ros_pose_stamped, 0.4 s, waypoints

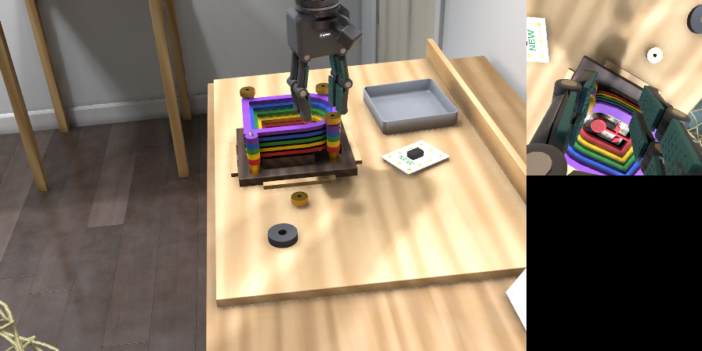R 726 -290 159, -1 0 -100, -99 13 1, 46. Camera 277 -1131 640, 32 78 -54, 90 -42 -8
pose: {position: {x: 0.7259, y: -0.2897, z: 0.1586}, orientation: {x: 0.658, y: -0.753, z: -0.003, w: 0.005}}
gripper: {position: 0.0456}

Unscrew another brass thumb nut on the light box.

pose: {position: {x: 0.7588, y: -0.2684, z: 0.1574}, orientation: {x: 0.363, y: -0.932, z: 0.000, w: 0.003}}
